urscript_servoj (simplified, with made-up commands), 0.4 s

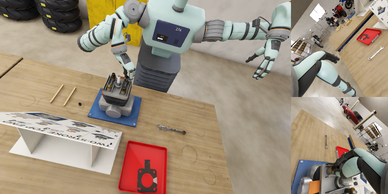R joints 49 49 -10 124 -146 117 150, 453 -168 228, 0 0 -100, 64 77 1, 5, tips 13 29 105, 20 47 106, 5 46 105. L joints 137 112 -90 127 -111 100 -167, 391 329 397, 0 0 -100, -100 0 0, 81, tips 13 10 103, 18 -89 104, 3 -90 105. Torso joints 212. Base. Camera 871 -115 665, -60 8 -79, -14 97 20
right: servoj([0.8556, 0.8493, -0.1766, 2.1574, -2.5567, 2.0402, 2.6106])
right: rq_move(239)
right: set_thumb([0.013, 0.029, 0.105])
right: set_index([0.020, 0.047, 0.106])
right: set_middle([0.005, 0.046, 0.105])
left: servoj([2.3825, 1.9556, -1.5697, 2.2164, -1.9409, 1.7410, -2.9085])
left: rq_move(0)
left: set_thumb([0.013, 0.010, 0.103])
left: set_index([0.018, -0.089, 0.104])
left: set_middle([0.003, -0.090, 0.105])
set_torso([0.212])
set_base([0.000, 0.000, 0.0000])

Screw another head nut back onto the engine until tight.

right: servoj([0.8622, 0.8502, -0.1775, 2.1491, -2.5429, 2.0420, 2.5933])
right: rq_move(234)
right: set_thumb([0.013, 0.028, 0.105])
right: set_index([0.020, 0.048, 0.106])
right: set_middle([0.005, 0.048, 0.105])
left: servoj([2.3832, 1.9557, -1.5693, 2.2167, -1.9411, 1.7418, -2.9086])
set_base([0.000, 0.000, 0.0001])
